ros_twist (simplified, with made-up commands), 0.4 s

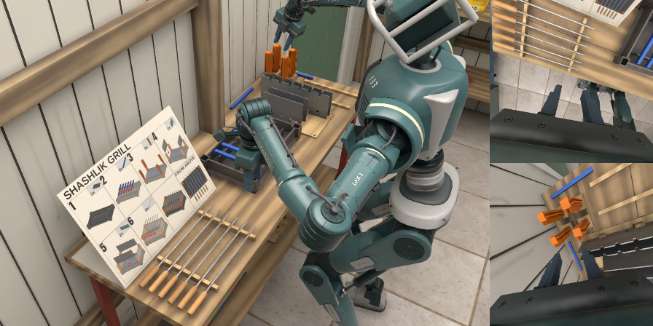R 542 -347 216, 30 -8 -95, -92 25 -31, 38. L 312 362 222, 0 0 -100, 2 -100 0, 37. Base. Camera -50 1134 1041, 33 -67 -67, -89 -45 0

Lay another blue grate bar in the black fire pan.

right_twist: {linear: {x: 0.000, y: 0.000, z: 0.000}, angular: {x: 0.00, y: 0.00, z: 0.00}}
right_gripper: {position: 0.038}
left_twist: {linear: {x: 0.000, y: 0.000, z: 0.000}, angular: {x: 0.00, y: 0.00, z: 0.00}}
left_gripper: {position: 0.038}
cmd_vel: {linear: {x: 0.000, y: -0.002}, angular: {z: 0.415}}
